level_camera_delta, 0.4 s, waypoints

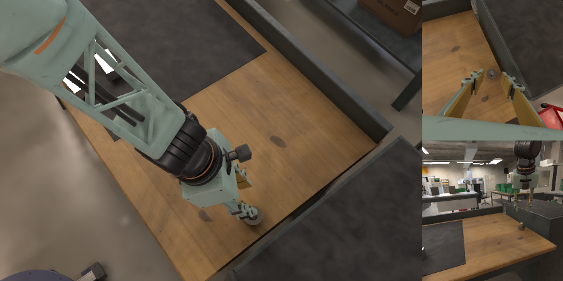R 104 817 289, 44 90 5, 12 0 -99, 55. Camera 994, 3 88 47, 100 -3 0

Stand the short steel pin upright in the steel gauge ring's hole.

done
